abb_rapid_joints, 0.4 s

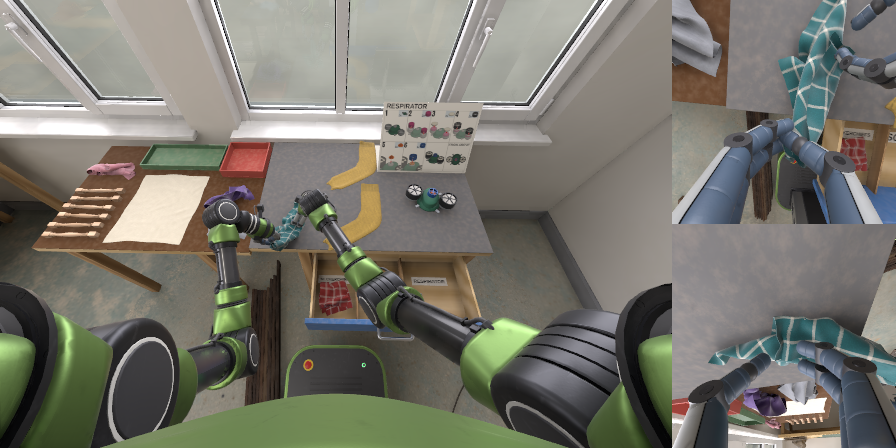R joints -32 27 66 -14 -48 -123, 638 154 815, 8 43 -90, -98 18 0, 28, tips 0 -23 145, 12 22 146, -12 22 146. L joints 13 4 108 43 -106 87, 515 239 853, 21 0 -98, -1 -100 0, 0, tips 0 3 144, 12 2 146, -12 -2 147. Torso joints 609. Base. Head 0 57. Camera 104 2 1601, 54 0 -84, 0 -100 0
T_ROB_R: MoveAbsJ [-31.7,27.4,65.7,-13.9,-48.0,-123.4], vmax, fine, tool0;
T_ROB_R: g_MoveTo 28.3;
T_ROB_R: Set_thumb [0.0,-23.3,145.3];
T_ROB_R: Set_index [11.5,22.1,146.4];
T_ROB_R: Set_middle [-11.5,22.1,146.3];
T_ROB_L: MoveAbsJ [12.8,4.2,108.0,43.4,-105.9,87.0], vmax, fine, tool0;
T_ROB_L: g_MoveTo 0.0;
T_ROB_L: Set_thumb [0.0,3.1,144.2];
T_ROB_L: Set_index [11.5,1.8,145.8];
T_ROB_L: Set_middle [-11.5,-1.7,146.9];
Set_torso [608.6];
Set_base [0.0,0.0,0.0];
Set_head [0.1,57.2];

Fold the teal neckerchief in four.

T_ROB_R: MoveAbsJ [-32.3,28.3,61.8,-15.4,-45.5,-121.2], vmax, fine, tool0;
T_ROB_R: g_MoveTo 28.8;
T_ROB_R: Set_thumb [0.0,-23.6,145.3];
T_ROB_R: Set_index [11.5,22.3,146.5];
T_ROB_R: Set_middle [-11.5,22.2,146.5];
T_ROB_L: g_MoveTo 0.4;
T_ROB_L: Set_thumb [0.0,-20.2,129.6];
T_ROB_L: Set_index [11.5,20.2,134.7];
T_ROB_L: Set_middle [-11.5,19.9,134.1];
Set_base [0.1,0.2,0.0];
